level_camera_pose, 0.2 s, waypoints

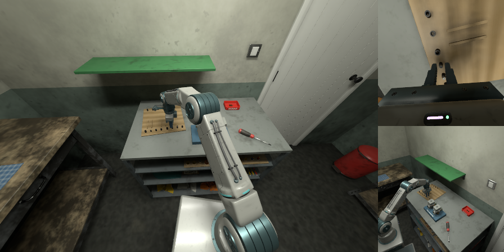R -123 626 615, 0 100 0, -5 0 100, 18. Camera 671, 0 72 69, 100 0 0
R469657404500600500495500600018

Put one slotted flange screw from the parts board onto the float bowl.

R469658404500600500495500600018
